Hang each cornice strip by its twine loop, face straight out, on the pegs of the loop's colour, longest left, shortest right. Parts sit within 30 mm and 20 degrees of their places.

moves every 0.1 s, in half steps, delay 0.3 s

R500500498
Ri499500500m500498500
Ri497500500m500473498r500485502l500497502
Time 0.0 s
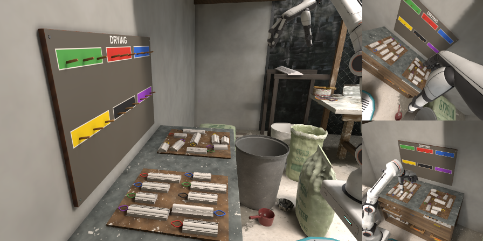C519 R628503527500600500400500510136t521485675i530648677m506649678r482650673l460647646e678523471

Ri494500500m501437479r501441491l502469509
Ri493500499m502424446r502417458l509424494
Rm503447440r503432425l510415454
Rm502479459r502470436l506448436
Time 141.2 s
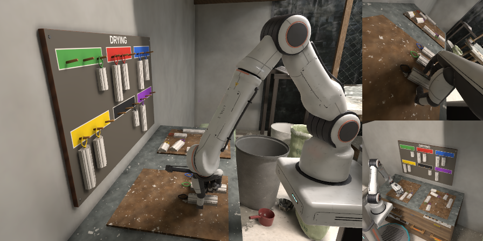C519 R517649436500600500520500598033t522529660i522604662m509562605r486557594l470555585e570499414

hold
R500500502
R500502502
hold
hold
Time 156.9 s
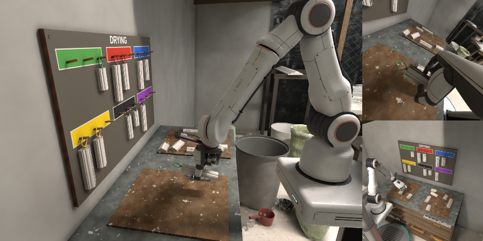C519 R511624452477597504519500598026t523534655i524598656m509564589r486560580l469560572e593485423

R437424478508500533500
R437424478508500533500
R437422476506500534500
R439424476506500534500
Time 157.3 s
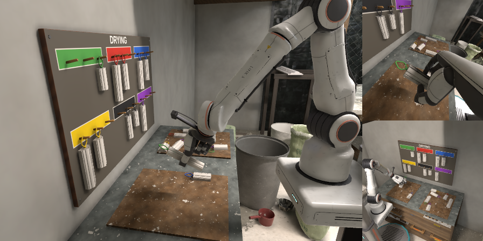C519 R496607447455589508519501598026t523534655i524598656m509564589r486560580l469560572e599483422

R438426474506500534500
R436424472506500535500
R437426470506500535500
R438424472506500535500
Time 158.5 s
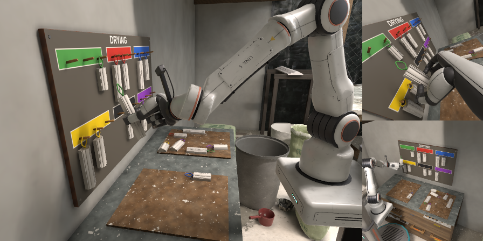C519 R452555428407533518520501598026t523534655i524598656m509564589r486560580l469560572e590487414

R439438478505500530500
R445452484506498523500
R455466494504498516500
R474482502502498508500
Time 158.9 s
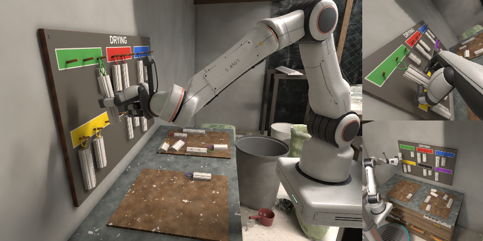C519 R438538421402510519520501598026t523534655i524598656m509564589r486560580l469560572e580493409

R491492504
R501498504500500502500
hold
hold
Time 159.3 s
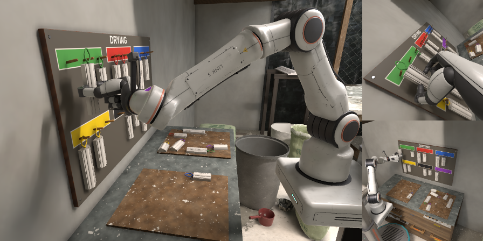C519 R429532419402500519519501598026t523534655i524598656m509564589r486560580l469560572e575497408

R491506506
R480514509
R470516511
R467510510502498500500
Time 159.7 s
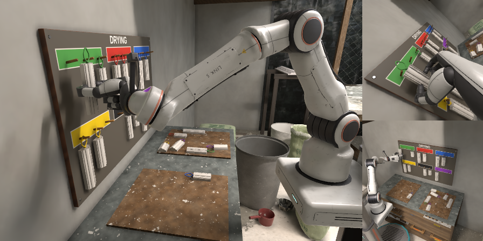C519 R429532419402499519519501598026t523534655i524598656m509564589r486560580l469560572e574498408

R465508510
R467510510
R477518508
R489520505
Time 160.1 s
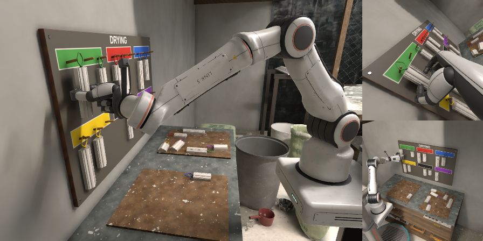C519 R421535421402499518518500598026t523534655i524598656m509564589r486560580l469560572e568502407

R499512502
hold
R502500501500500498500
R502500501
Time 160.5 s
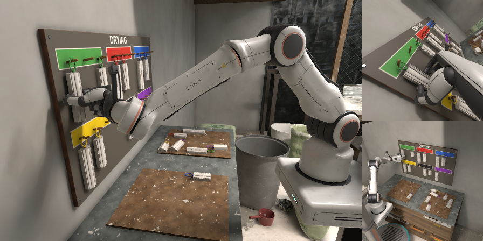C519 R416539422402499518518500598026t523534655i524598656m509564589r486560580l469560572e564506407

hold
Rt501507498i501494498r500501499
Rt500502499i500498499r500501500
Rt500499500i500501500r500499500
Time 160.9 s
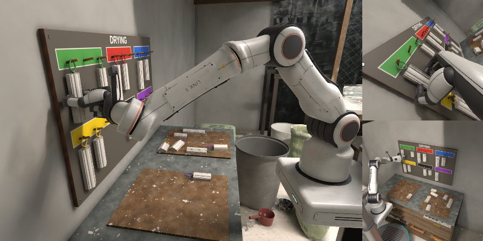C519 R416539422402500518518500598026t524534655i524598656m509564589r486561580l469560572e564506407

Rt499499500i500501500r500499500
Rt499498500i500502500
Rt499498501i500502501
Rt499498502
Ri499501502m500499502r500500502l500499502
Ri499501501m500499508r500499502
R505498503t500501500m500499508r500498508l501497507
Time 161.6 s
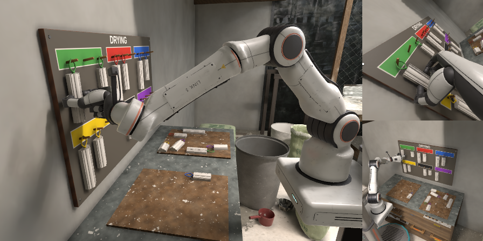C519 R416540422402500518518500598031t523530656i524601657m509564589r486560580l469560572e564506407

R507498502m500500509l502496506
Rm500499507l501498507
Rm500499506r500500503l501499505
Rm500499504r500500503l500501504
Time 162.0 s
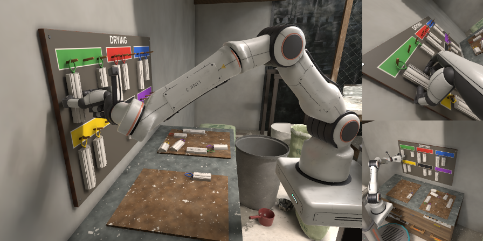C519 R417540422402500518518500598031t523530657i523602658m509563598r486558587l469556578e564505407

Rr500500503l501500503
Rr500500503
Rr500500503
R504496501
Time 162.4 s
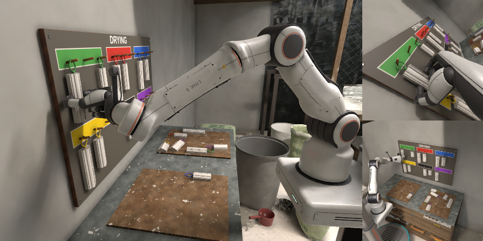C519 R417540422402500518518500598030t523531657i523602658m509562605r486558591l470556584e564505407

R505496503
R503496503
hold
hold
hold
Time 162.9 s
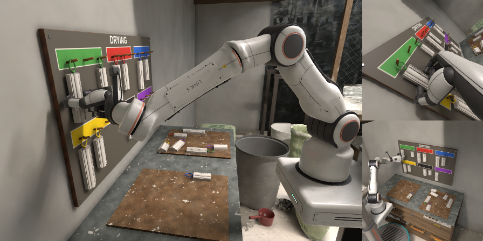C519 R417539422402500518518500598030t523531657i523602658m509562605r486558594l470555585e565505407

R523498501t499498504i499502504
R543502500499500496500
R563512504498500490500t499499502
R574526509496500482500
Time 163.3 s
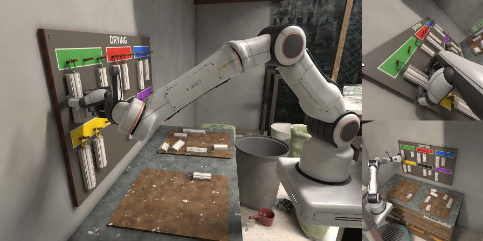C519 R418540422402500518518500598031t523530658i523603659m509562605r486558594l470555585e565504407

R580540518494500477500
R582548524495502470500
R581556528494502466500
R579560528494502465500
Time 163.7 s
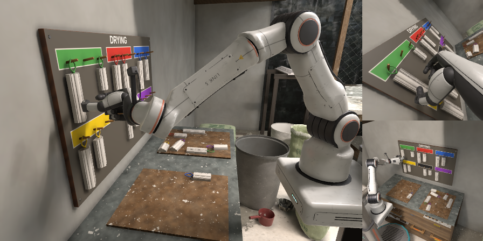C519 R433546423402512517517501598032t522529660i522604662m509562605r486558594l470555585e576495410

R575562531491502463500
R571562532491502463500
R571562532493500463500
R573566532493500461500
